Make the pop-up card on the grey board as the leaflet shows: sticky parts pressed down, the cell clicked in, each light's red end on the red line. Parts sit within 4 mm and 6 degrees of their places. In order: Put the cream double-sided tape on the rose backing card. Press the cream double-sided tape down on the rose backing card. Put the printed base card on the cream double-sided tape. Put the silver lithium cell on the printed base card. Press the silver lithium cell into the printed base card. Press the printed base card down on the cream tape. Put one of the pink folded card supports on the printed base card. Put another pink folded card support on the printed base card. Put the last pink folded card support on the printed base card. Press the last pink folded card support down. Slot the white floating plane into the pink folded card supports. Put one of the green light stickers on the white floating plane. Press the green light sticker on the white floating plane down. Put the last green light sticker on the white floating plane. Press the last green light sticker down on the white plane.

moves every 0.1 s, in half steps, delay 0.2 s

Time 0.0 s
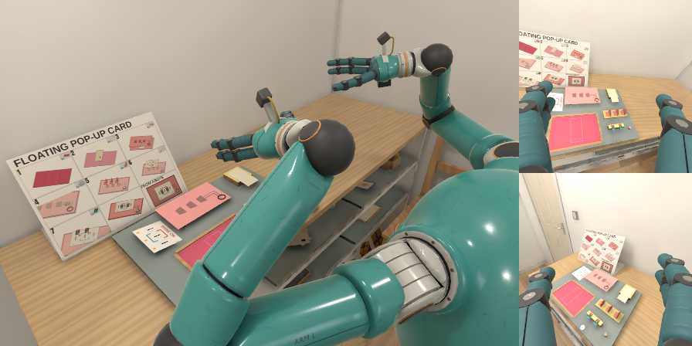C534 R548567457402518511510497599126t500425646i512574647m488574647e639612489 L495572390460532586585478548126t500575645i512426647m488426647e477602302

hold
R501492497 L501492497
R504472494503500501500e498480494 L502474495503500501500e500480500
R506452493e504462488 L504454494e504462499
R504440494503500501500e506450483 L506442493503500501500e508448493
R503444497501500502500e506454483 L505444496501500502500e512446487
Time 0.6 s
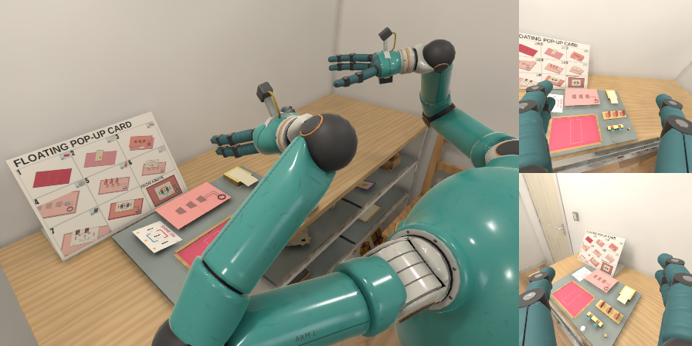C534 R549565456402517511510497599126t500425646i512574647m488574647e639610488 L496570389460531586585478548126t500575645i512426647m488426647e477600302

R501452497e508460482 L502452499e513452484
R500466500e511470479 L500466500e511462483
R498474505499500498500e514478475 L497474503499500498500e514466480
R493490509497500497500e517490472 L495488508497500497500e514472480
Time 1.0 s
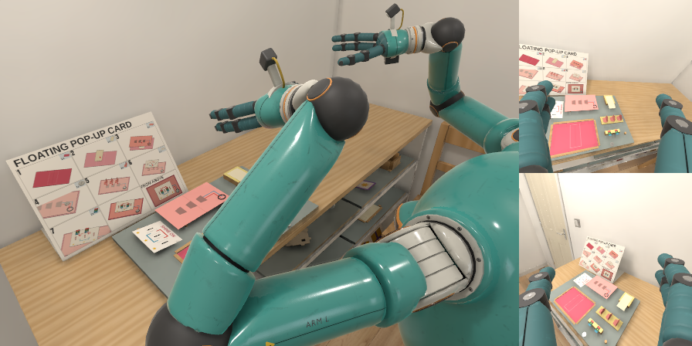C534 R550552455402516511510496599126t500425646i512574647m488574647e640600484 L497557388459530586585478548126t500575645i512426647m488426647e479588299

R492510512e508508482 L493504511
R495514508e500512494 L495508508497500499500
L497508503
hold
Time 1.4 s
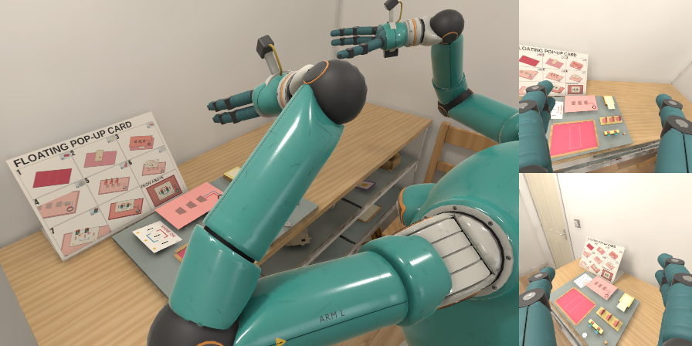C534 R549550456402517510510497599126t500425646i512574647m488574647e643597479 L495555390459532586585478548126t500575645i512426647m488426647e482582295

R503492497500500500500
R501496497
B502503501
B505509503
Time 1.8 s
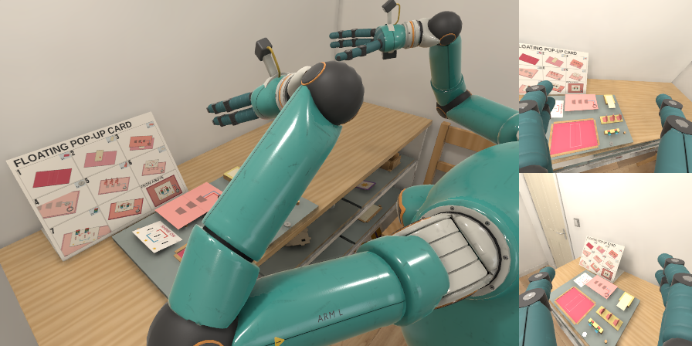C534 R548550457402517510510497599126t500425646i512574647m488574647e643599480 L495555390459532586585478548126t500575645i512426647m488426647e482583296

L496500500 B508515505
B511519507
B514524509
B516528511
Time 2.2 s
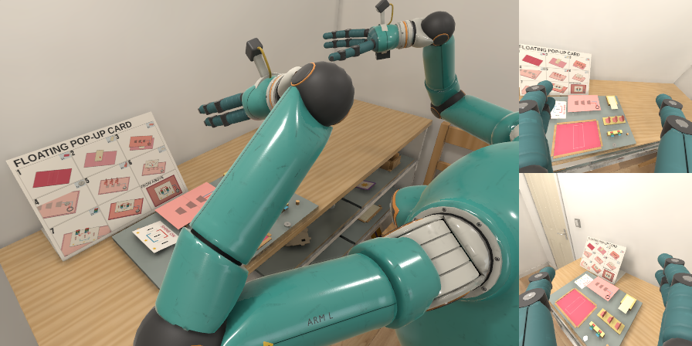C534 R543550455402518509509497600126t500425646i512574647m488574647e638598479 L490555388458532585584478549126t500575645i512426647m488426647e478583294

R498500501 B518531512
B520533512
B521535513
B521536514
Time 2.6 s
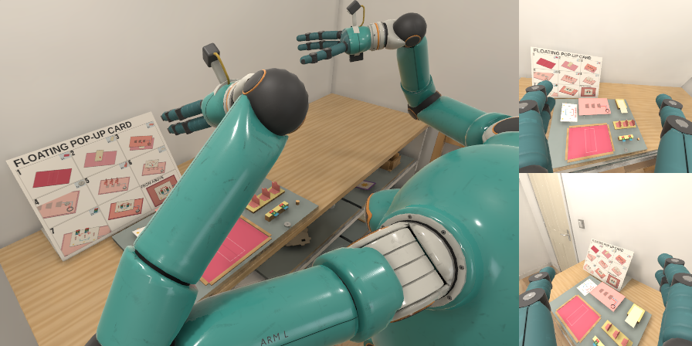C534 R525550451402518506506497600126t500425646i512574647m488574647e620598479 L475555382456532584582478552126t500575645i512426647m488426647e467583288

B521537514
B521536513
B520535513
B518532512
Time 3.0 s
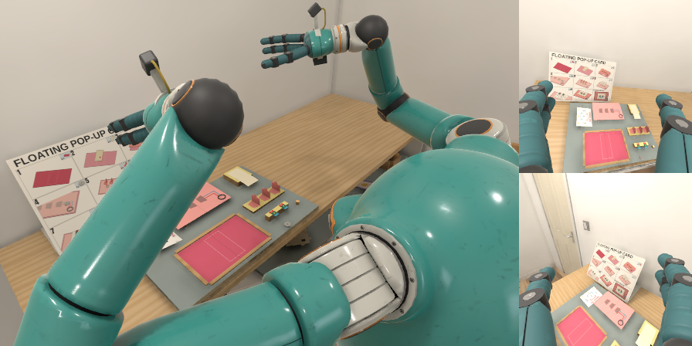C534 R505550447402518502502497600126t500425646i512574647m488574647e597598477 L458555376453532582581478555126t500575645i512426647m488426647e452583281

B517529511
B515526510
B513522508
B510517506
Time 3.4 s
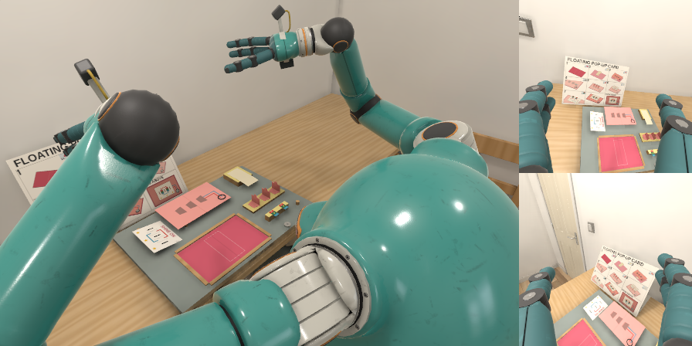C534 R484550440402518498498497600126t500425646i512574647m488574647e577598474 L439555367449532580578478558126t500575645i512426647m488426647e438583273

B507512504
B503506503
hold
hold
